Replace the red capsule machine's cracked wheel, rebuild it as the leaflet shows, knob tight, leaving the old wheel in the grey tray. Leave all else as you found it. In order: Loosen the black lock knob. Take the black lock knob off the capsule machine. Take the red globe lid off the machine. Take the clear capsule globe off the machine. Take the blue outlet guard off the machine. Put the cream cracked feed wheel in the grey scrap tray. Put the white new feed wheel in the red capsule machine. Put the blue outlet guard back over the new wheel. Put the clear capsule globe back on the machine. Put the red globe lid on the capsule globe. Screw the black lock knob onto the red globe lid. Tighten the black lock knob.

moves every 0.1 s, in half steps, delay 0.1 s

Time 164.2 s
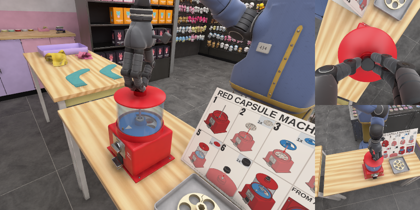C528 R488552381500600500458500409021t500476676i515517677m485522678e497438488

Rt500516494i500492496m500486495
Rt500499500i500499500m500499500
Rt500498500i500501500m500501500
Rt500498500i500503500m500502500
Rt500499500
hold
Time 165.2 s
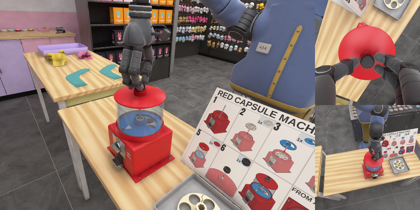C528 R487549381500600500457500410038t500467677i515527678m485529679e497437488

R504414499t500495500i500507500m500507499e541444499
R506410499t500493500i500508500m500509499e545442495
R506422499t500493500i500507500e548444494
R502442500e540454492
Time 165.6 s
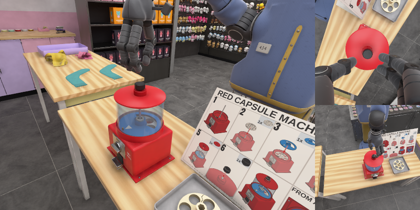C528 R487533381500600500457500410052t500462676i515537678m485536678e505427490

R502466500e523474494
R502486500e505494493
R502494498e499502494
Re497506495
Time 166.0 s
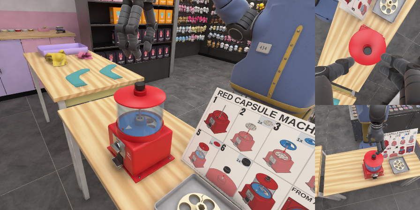C528 R487525381500600500457500410060t500458676i515540678m485540678e511419489

hold
hold
hold
hold
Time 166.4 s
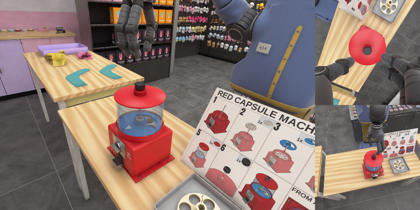C528 R487525381500600500457500410060t500458676i515540678m485540678e511420489

hold
hold
hold
hold
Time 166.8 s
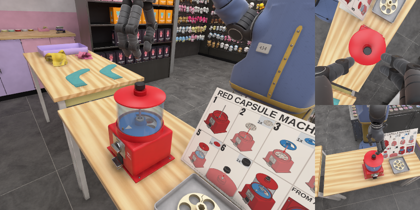C528 R487525381500600500457500410060t500458676i515540678m485540678e511420489

hold
hold
hold
hold
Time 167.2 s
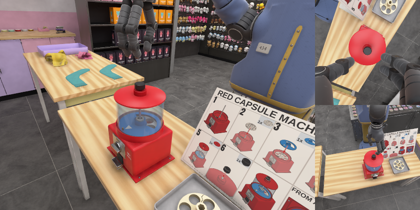C528 R487525381500600500457500410060t500458676i515540678m485540678e511420489

done
